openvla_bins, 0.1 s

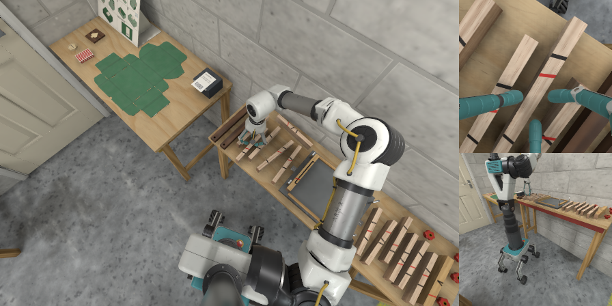R 104 -55 996, 1 36 93, -74 -62 25, 34, tips 0 -24 200, 21 12 200, -20 12 200. Base. Head 20 69. Camera 1783, 0 -36 -93

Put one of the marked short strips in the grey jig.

128 129 131 128 128 128 50 128 128 128 128 128 128 128 128 128 128 128 128 128 128
